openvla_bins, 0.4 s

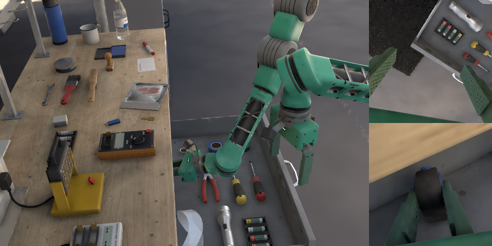R -80 160 1426, -90 15 42, 27 -57 78, 32. L 242 96 963, 6 82 58, -40 -51 76, 104. Base. Camera 991, -6 -82 -58

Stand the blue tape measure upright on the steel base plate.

177 119 109 128 128 128 0 128 128 128 128 128 128 255 128 128 128
